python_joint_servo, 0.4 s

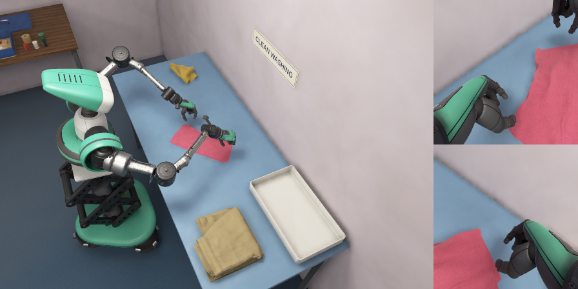R joints 83 40 -72 77 49 -60 44, 704 -215 894, 10 1 -99, 99 -5 10, 23, tips 15 20 124, 15 73 126, 6 44 74, -10 41 66, -22 39 59. L joints 122 31 -121 102 67 -49 83, 580 47 898, -1 -14 -99, -100 4 0, 23, tips 15 -20 125, 15 -73 126, 7 -44 74, -10 -41 66, -21 -39 60. Torso joints 206. Base. Camera 124 -1248 2320, 28 57 -77, 91 -42 2
right.servo_j([1.457, 0.703, -1.257, 1.348, 0.849, -1.053, 0.776])
right.gripper.move(0.023)
right.move_thumb(0.015, 0.020, 0.124)
right.move_index(0.015, 0.073, 0.126)
right.move_middle(0.006, 0.044, 0.074)
right.move_ring(-0.010, 0.041, 0.066)
right.move_little(-0.022, 0.039, 0.059)
left.servo_j([2.123, 0.549, -2.110, 1.775, 1.170, -0.851, 1.457])
left.gripper.move(0.023)
left.move_thumb(0.015, -0.020, 0.125)
left.move_index(0.015, -0.073, 0.126)
left.move_middle(0.007, -0.044, 0.074)
left.move_ring(-0.010, -0.041, 0.066)
left.move_little(-0.021, -0.039, 0.060)
torso.move(0.206)
base.move(0.000, 0.000, 0.000)

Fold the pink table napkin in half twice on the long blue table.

right.servo_j([1.500, 0.588, -1.263, 1.161, 1.015, -0.976, 0.388])
right.gripper.move(0.024)
right.move_index(0.015, 0.074, 0.126)
right.move_middle(0.007, 0.043, 0.073)
right.move_little(-0.021, 0.040, 0.059)
left.servo_j([2.156, 0.478, -2.129, 1.795, 1.155, -1.054, 1.732])
left.move_index(0.015, -0.074, 0.126)
left.move_middle(0.006, -0.044, 0.074)
torso.move(0.204)
